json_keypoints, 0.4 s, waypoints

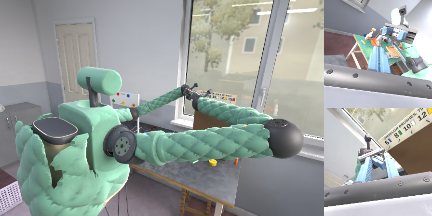R 707 -252 593, 90 44 2, 38 -77 -50, 30. L 746 -215 552, -58 -80 -12, -76 48 44, 1. Base. Camera -367 -733 856, 76 57 -30, 61 -79 4
{"right": {"points": [598.6, -304.4, 591.3, 697.1, -232.9, 605.8, 716.2, -271.3, 580.8]}, "left": {"points": [815.5, -118.8, 567.3, 737.4, -210.0, 557.1, 753.6, -220.3, 547.7]}, "base": [0.0, 0.0, 0.000]}

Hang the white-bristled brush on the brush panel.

{"right": {"points": [611.7, -295.0, 581.2, 706.3, -219.1, 599.2, 728.7, -258.6, 579.1]}, "left": {"points": [833.9, -96.6, 569.5, 751.8, -184.3, 561.9, 766.5, -195.1, 553.9]}}
